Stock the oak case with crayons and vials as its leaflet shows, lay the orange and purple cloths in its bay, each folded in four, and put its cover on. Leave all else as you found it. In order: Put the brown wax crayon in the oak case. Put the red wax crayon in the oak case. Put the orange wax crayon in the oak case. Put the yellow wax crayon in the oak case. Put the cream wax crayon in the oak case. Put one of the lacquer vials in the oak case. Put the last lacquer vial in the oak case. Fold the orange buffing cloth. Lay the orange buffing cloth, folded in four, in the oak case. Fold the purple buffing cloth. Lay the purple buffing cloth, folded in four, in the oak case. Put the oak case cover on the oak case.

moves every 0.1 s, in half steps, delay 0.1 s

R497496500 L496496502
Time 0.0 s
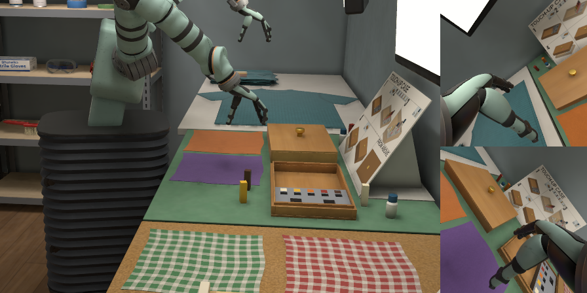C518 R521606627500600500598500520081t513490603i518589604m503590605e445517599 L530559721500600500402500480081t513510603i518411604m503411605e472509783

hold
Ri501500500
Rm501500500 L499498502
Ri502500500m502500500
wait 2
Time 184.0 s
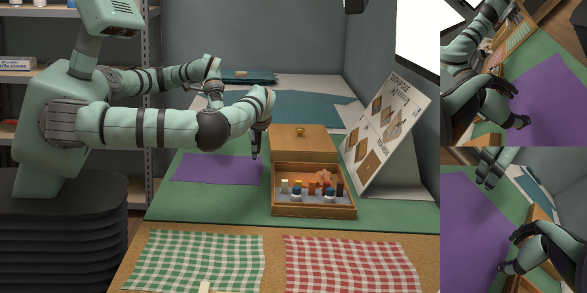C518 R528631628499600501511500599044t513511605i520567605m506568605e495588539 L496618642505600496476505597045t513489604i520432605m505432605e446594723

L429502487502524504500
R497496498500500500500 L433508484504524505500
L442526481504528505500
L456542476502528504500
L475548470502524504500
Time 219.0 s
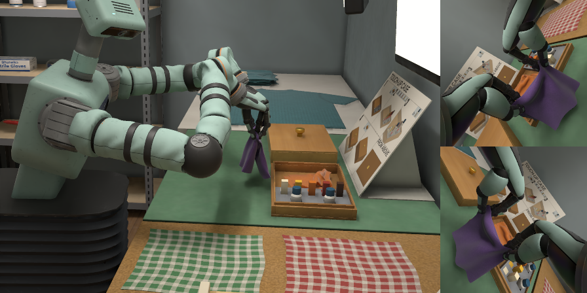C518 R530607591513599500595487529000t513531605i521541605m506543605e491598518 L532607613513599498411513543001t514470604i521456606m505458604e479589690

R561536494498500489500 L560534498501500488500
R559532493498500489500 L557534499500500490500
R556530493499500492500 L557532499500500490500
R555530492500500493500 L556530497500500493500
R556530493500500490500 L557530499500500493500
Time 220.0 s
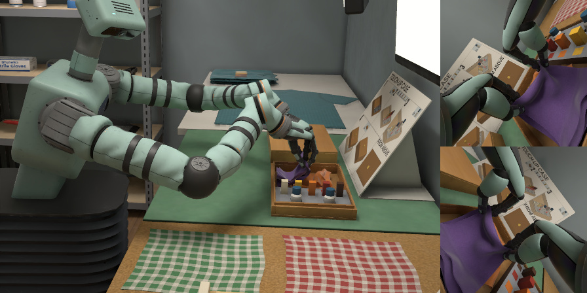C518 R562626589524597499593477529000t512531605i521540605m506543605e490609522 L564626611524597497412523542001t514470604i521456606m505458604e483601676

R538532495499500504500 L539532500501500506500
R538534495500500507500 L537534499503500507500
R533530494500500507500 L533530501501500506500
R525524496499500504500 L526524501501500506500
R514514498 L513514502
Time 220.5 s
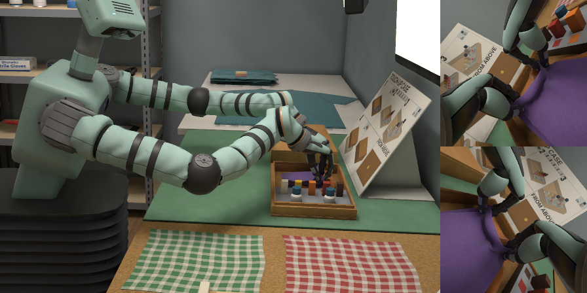C518 R572634588518598499594483528000t512531605i521540605m506543605e491609528 L573634610518598498411517543000t514470604i521456606m505458604e485601665

hold
hold
hold
R501500496t501514495 L500500503
R505502496t501507497i499501500m500502499 L503502502t499498499i499500500m500496500
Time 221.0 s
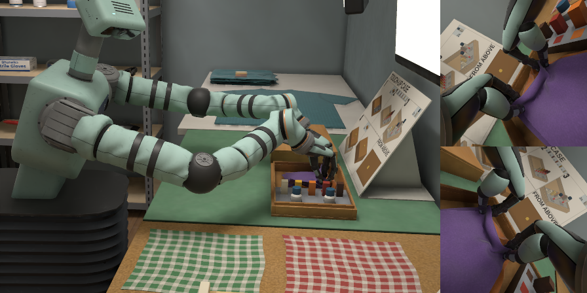C518 R572635588518598499594483528000t512531605i521540605m506543605e491609529 L574635610518598498411517543000t514470604i521456606m505458604e485601664

R507502497t500492500i501516502m500515501 L506502502t498510501i500486501m500483502
R510502497t500482499i500524501m499519500 L508500503t498519501i501480500m500476501
R511498498500498500500t500479499i500526499m499521500 L509498501t499520500i500479499m500479500
R510492500t500485499i499517498 L510492500
R506482499t500493500i499508498m500507500 L506482499t500506500i499493499
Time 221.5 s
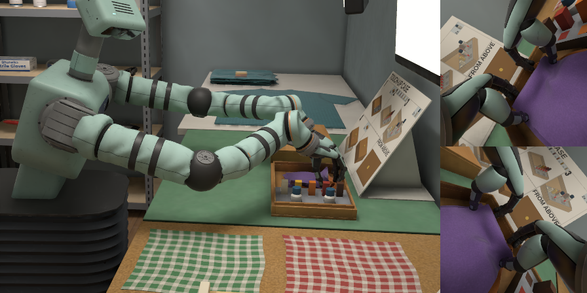C518 R576636587518598499594483529036t512515604i521563606m505564605e492608530 L577636610517598498411516543039t513487605i521436606m505435605e486600660

R503470500t500498500 L502472501t500502500m500495500
R500454500 L500462500
R496438499 L496452502
R485418490500500500500 L493436510500498500500m500500501
R472410478500500503500 L489428522499496502500m500501500
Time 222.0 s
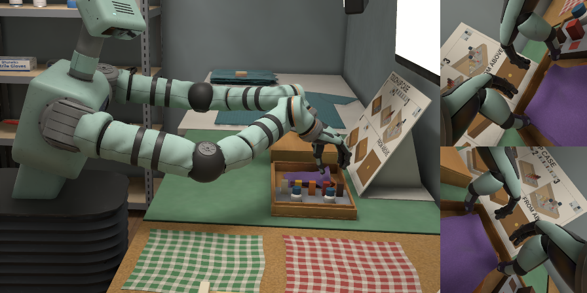C518 R576622586518598499594483529044t512511604i520568605m505568605e493601530 L579624611517598498411516542047t513490604i520431605m505431605e487594659

R452426461501498506500 L486442544500492503500
R433452446500498507500 L486466568501488506500
R424476434500498507500e479502419 L485484580500486507500
R421490432500496507500 L486496583498486506500
R417494430499496509500 L485498585498486506500
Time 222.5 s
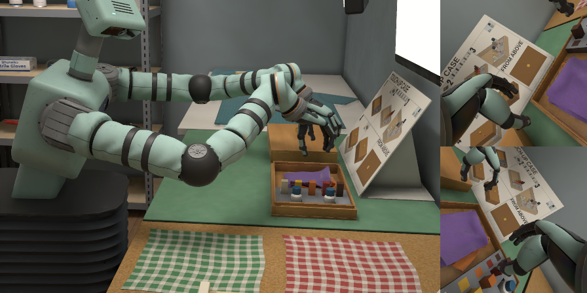C518 R558610572514599500594487531044t512511604i520568605m505568605e488600511 L576616628513599500406513532046t513490604i520431605m505432605e485592672

R417494430499498509500 L483500583500486507500
R417494430499498509500 L485500585500486507500
R419496431500498510500 L485500585500486507500e486496541
R419496431500498510500 L485500585498486506500
R419494431499496509500 L485500585498486506500
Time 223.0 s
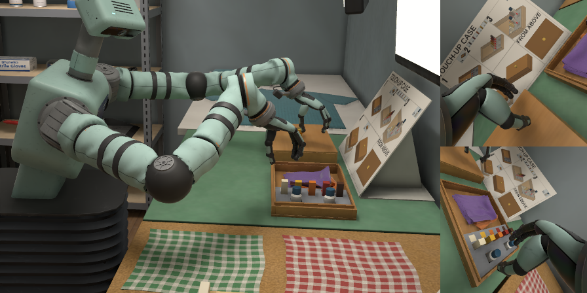C518 R538609555509600500594492533044t512511604i520568605m505568605e478598492 L573617649508600500402507521046t513490604i520431605m505432605e482592684

R419494431499496509500 L486500583501486506500
R417496430500498510500 L486500583501488506500
R417496430501498508500e407470437 L485500580500488507500
R422496433500498507500e405466448 L486500576498488506500
R436496445499498509500e419466463 L488500562499490504500
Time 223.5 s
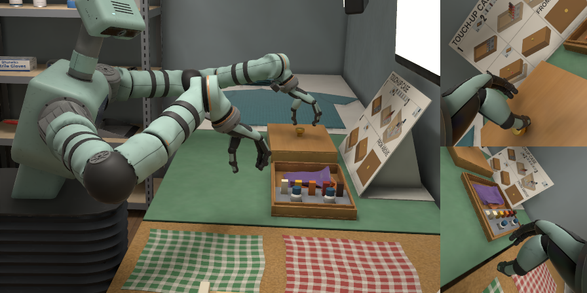C518 R514609534503600501593497536044t512511604i520568605m505568605e449588469 L569618674501600500400501507046t513490604i520431605m505432605e476592696

R452496461 L491498545500492503500
R473498479 L495498521
L498498506
R497498498
hold
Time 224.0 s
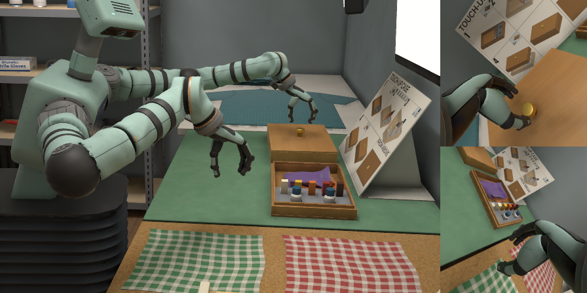C518 R508608529500600500593500536044t512511604i520568605m505568605e440586466 L568618680500600500400500504046t513490604i520431605m505432605e475591697

hold
hold
R496498499 L494496501
R496498499 L493496503
hold
hold
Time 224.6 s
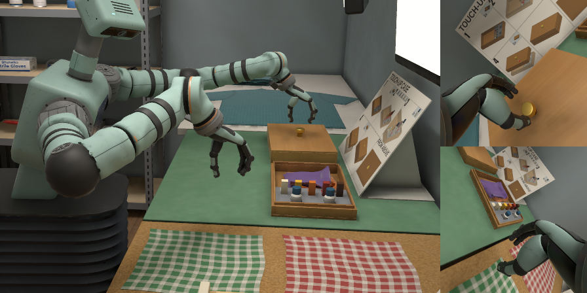C518 R508608529500600500593500536044t512511604i520568605m505568605e440585466 L568618680500600500400500504046t513490604i520431605m505432605e474591698

hold
L498512499
L498528499
L497534500
L497532500
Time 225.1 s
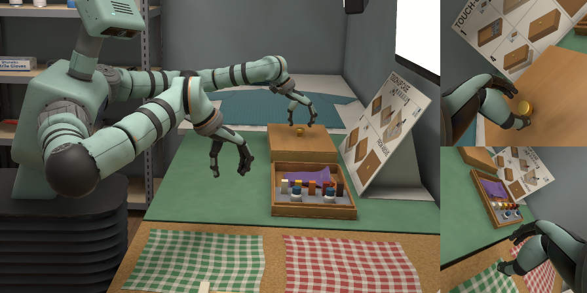C518 R508608529500600500593500536044t512511604i520568605m505568605e440585466 L568624680500600500400500504046t513490604i520431605m505432605e474594698

R496496499 L497528500
L497526500
L497514500
hold
hold
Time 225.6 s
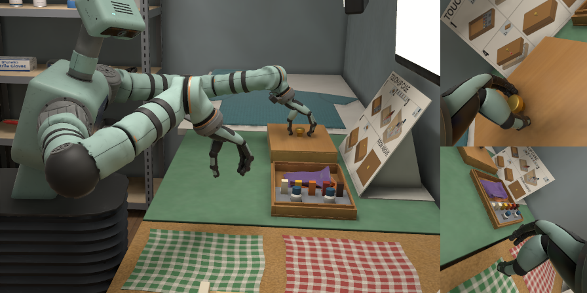C518 R508608529500600500593500536044t512511604i520568605m505568605e440585466 L568629680500600500400500504046t513490604i520431605m505432605e473597698

hold
Lt500495500i500505500m500505500
hold
Lt500495500i500505500m500505500
Lt500496500i500505500m500504500
Lt500496500i500505500m500504500
Lt500496500i500505500m500504500
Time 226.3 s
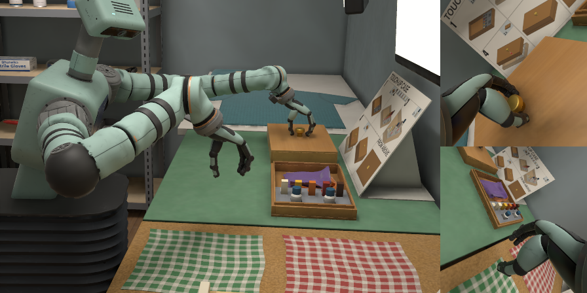C518 R508608529500600500593500536044t512511604i520568605m505568605e440585466 L568629680500600500400500504035t513485604i520437605m505437605e473597698

Lt500496500i500505500m500504500
Lt500496500i500505500m500504500
Lt500496500i500505500m500504500
Lt500496500i500505500m500504500
Lt500495500i500505500m500504500
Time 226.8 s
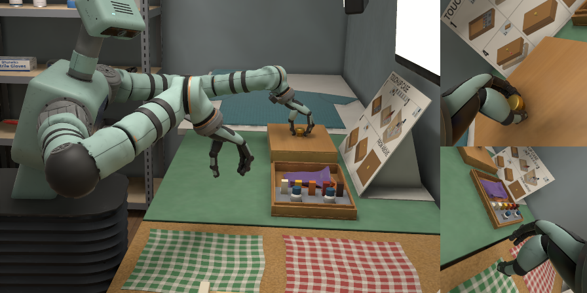C518 R508608529500600500593500536044t512511604i520568605m505568605e440585466 L568629680500600500400500504022t513479605i520446605m505444605e473597698

Lt500501500i500506500m500504500
Li500501500m500504501
Lm500504500
Lm500505500
Lt500499500m500506500
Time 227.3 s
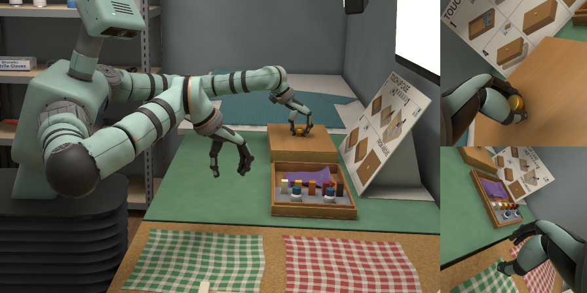C518 R508608529500600500593500536044t512511604i520568605m505568605e440585466 L568629680500600500400500504019t513480605i520448606m505449606e473597698

Lt500495499i500503499m500501499
Lt501488497i499506498m500504497
Lt501482495i498509497m499506496
Lt501484496
Lt500488497i499506498
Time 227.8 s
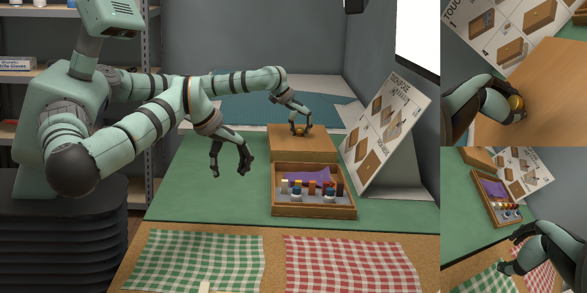C518 R508608529500600500593500536044t512511604i520568605m505568605e440585466 L568630680500600500400500504014t513477604i520450605m505451605e473597698

hold
L497490500
L497480500
L496466499
L494454498
L488440499t501487497i499507498
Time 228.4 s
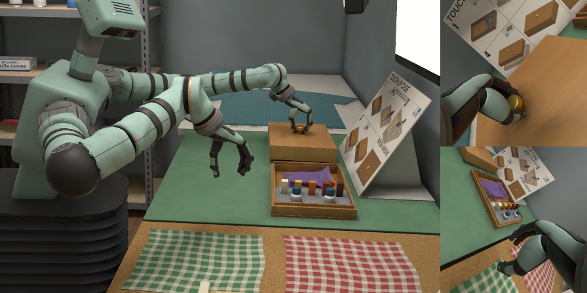C518 R508608529500600500593500536044t512511604i520568605m505568605e440585466 L568627680500600500400500504013t513477604i520450605m505452605e474596698

L482430502t501486496m500507497
L476432488t502484495i498509497m500508496
L475442466503500500500
L481458440e509478487
L488478423500502500500t501485496
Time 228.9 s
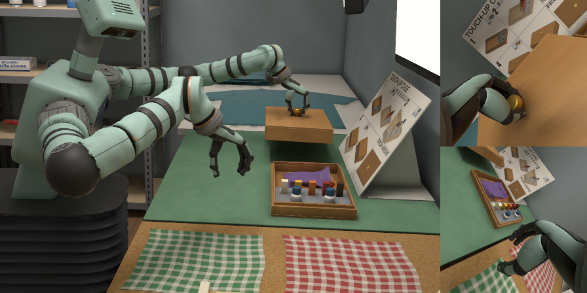C518 R508608529500600500593500536044t512511604i520568605m505568605e440585466 L564611677501600501400501504013t513476604i520450605m505452605e473589700

L491490415500502500500
L491496415
L491494415500502500500
L491494415
L491494415501502498500
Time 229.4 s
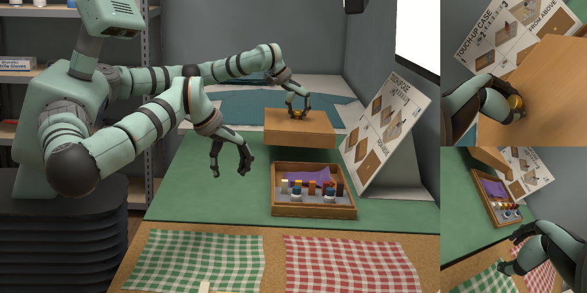C518 R508608529500600500593500536044t512511604i520568605m505568605e440585466 L562609654500600502400500505013t513476604i520450605m505452605e477587693

L491494415
L492494414
L491494415501500498500
L491494415
L490496417500502500500
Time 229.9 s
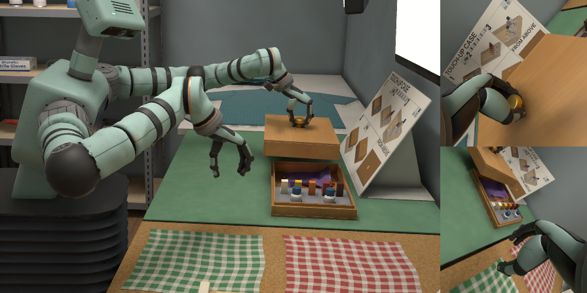C518 R508608529500600500593500536044t512511604i520568605m505568605e440585466 L560609628502600503400501506013t513476604i520450605m505452605e484586677

L491494418
L493494417501502498500
L491494415
L493494417
L496494419501500498500
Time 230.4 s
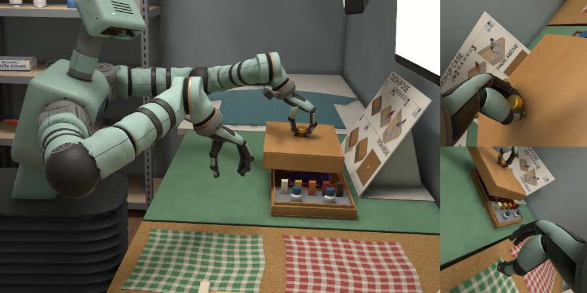C518 R508608529500600500593500536044t512511604i520568605m505568605e440585466 L558609604501600504400501507013t513476604i520450605m505452605e487583658

L496494422
L497494432
L498494447500502497500
L497494469
L497492490
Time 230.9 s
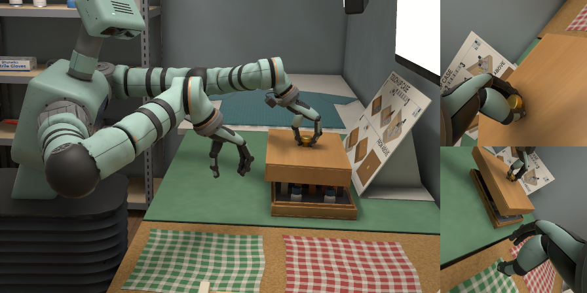C518 R508608528500600500593500536044t512511604i520568605m505568605e440585466 L559609586502600505400502508013t513476604i520450605m505452605e486581641

hold
hold
hold
hold
hold
hold
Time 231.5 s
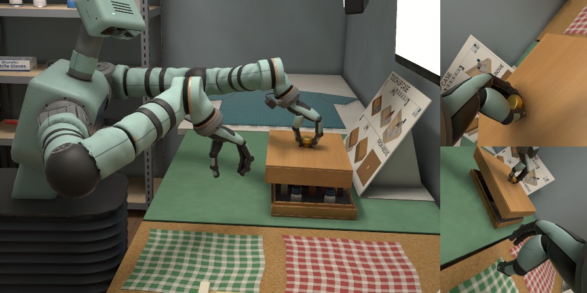C518 R508608529500600500593500536044t512511604i520568605m505568605e440585466 L559609585503600505400502508013t513476604i520450605m505452605e486581641

L497496505
hold
hold
hold
L493500503501498496500
L493506503501496491500
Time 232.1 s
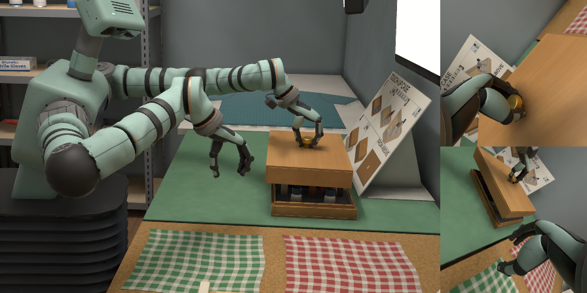C518 R508608529500600500593500536044t512511604i520568605m505568605e440585466 L559610585504600505400503507013t513476604i520450605m505452605e486581642

L493510503500496490500
L492514501498496489500e504510512
L492516501500498490500
L493514503499500492500
L493514503
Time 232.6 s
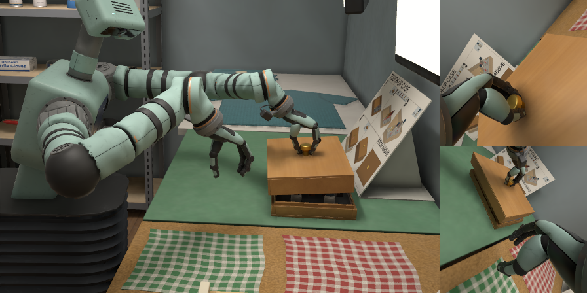C518 R508608529500600500593500536044t512511604i520568605m505568605e440585466 L558614585512599505401512505013t513476604i520450605m505452605e487584645

L493512503
L496510502
L496508502
L499504502
L503498502
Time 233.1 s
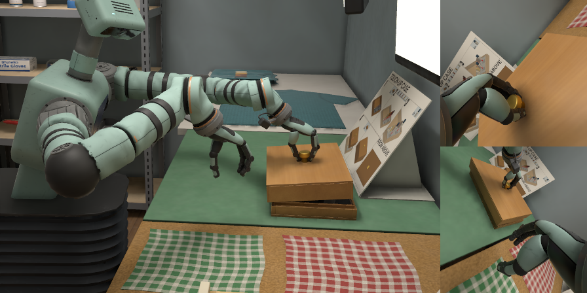C518 R508608529500600500593500536044t512511604i520568605m505568605e440585466 L558619585513599505401513505013t513476604i520450605m505452605e487587647

L506496502
L507496500
L504494501501500498500
L502494501
L500496500
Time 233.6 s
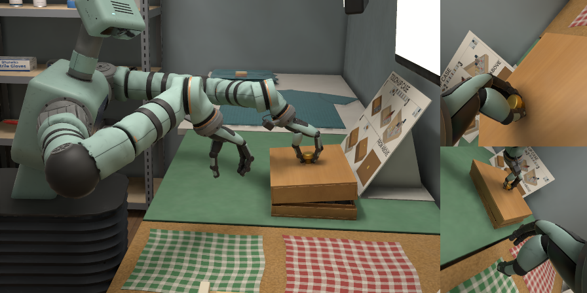C518 R508608529500600500593500536044t512511604i520568605m505568605e440585466 L560620585513599505401513505013t513476604i520450605m505452605e487587645

L497496498m500507497
L497496498
L497498498499500502500
L498500499499500504500
L502500501500500507500
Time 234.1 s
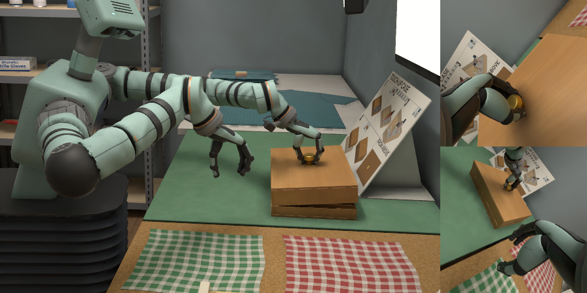C518 R508608529500600500593500536044t512511604i520568605m505568605e440585466 L561621584512599505401512505013t512476604i520450605m505451605e486587643

L500500503500500507500
L500502503500500507500
L499502504500500507500
L498502503501500506500
L496498502500500503500
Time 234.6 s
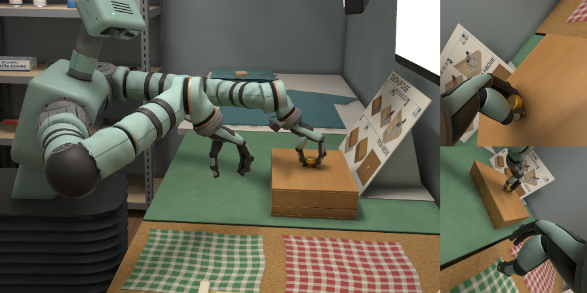C518 R508608529500600500593500536044t512511604i520568605m505568605e440585466 L562623584504600506400504505013t512476604i520450605m505451605e485587638

L496496502
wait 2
L496498502500500500500t501492498i499505498m500504498
Lt500499500i500501500m500501500
Lt500501500i500499500m500499500
Lt500502500i500499500m500498500
Lt500502500i500498500m500498500
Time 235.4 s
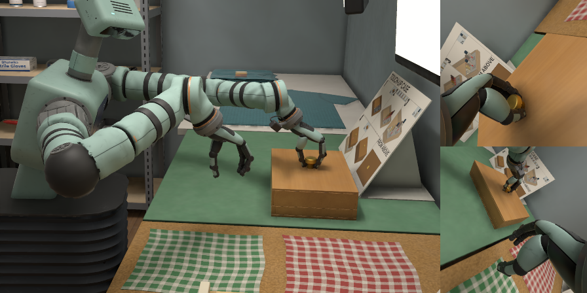C518 R508608529500600500593500536044t512511604i520568605m505568605e440585466 L562623584504600506400503505016t512477604i520448605m505450606e485586638

Lt500503500i500497500m500497500
Lt500510501i500489500m500487500
Lt501518500i499481499m500483499
Lt501522500m500485500
Lt501520499i500492500
Lt501515499
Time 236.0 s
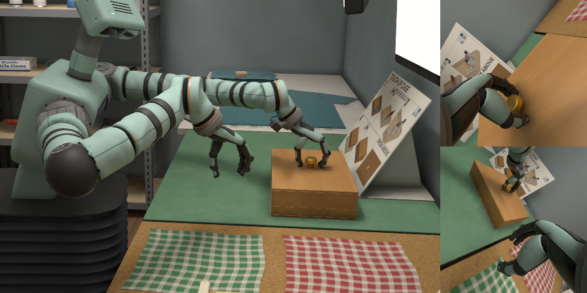C518 R508608529500600500593500536044t512511604i520568605m505568605e440585466 L562622584503600506400503505045t513490604i520432605m505434605e485586638

Lm500499500
Lt501503500i500501500
Lt500499500
Lt500496500
Lt499495500
L498498503t499494501
Lt499494501
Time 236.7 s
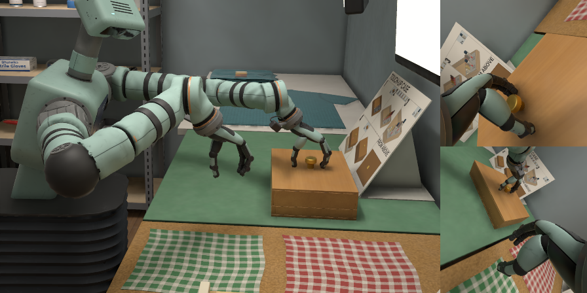C518 R508608529500600500593500536044t512511604i520568605m505568605e440585466 L562623584503600506400503505057t513500604i520431605m505431606e485586638

Lt499493501
Lt499493500
Lt500493500
Lt500493500
Lt500494500
hold
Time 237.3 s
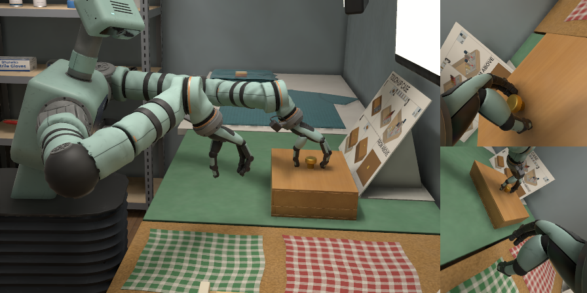C518 R508608529500600500593500536044t512511604i520568605m505568605e440585466 L562623584503600506400503505051t512494604i520431605m505431606e485586638

L496488502t500495500
L496468502
L496442502t500499500
L493422503
L473424503
L442442506e507482542
